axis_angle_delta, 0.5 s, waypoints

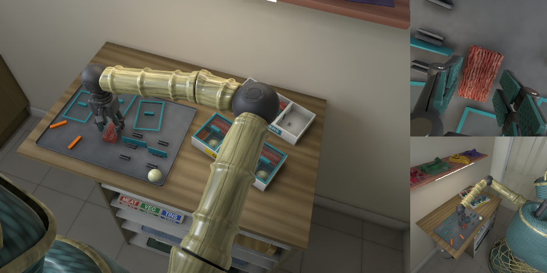R 658 133 57, -1 0 -100, 9 100 0, 54. Base. Camera 43 -258 954, 58 5 -82, 16 -99 5

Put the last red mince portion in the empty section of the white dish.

position: 0.1 0.3 -1.9; rotation: 0.01 0.02 -1.00 5.7
base: 0.0 0.0 0.0
